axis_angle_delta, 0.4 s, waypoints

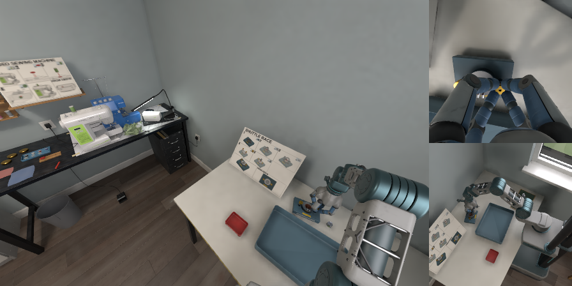R 662 68 817, 0 0 -100, -43 -90 0, 13, tips 0 -16 157, 15 0 158, 0 16 158, -17 0 157. Base. Camera 4 221 1565, 58 53 -62, 67 -74 0

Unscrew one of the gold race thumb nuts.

position: -0.1 0.0 0.1; rotation: 0.00 0.00 1.00 56.4; gripper: 0.0; thumb: 0.0 1.0 -0.5; index: -1.7 0.0 -1.0; middle: 0.0 -1.9 -1.0; ring: 1.7 0.0 -1.0
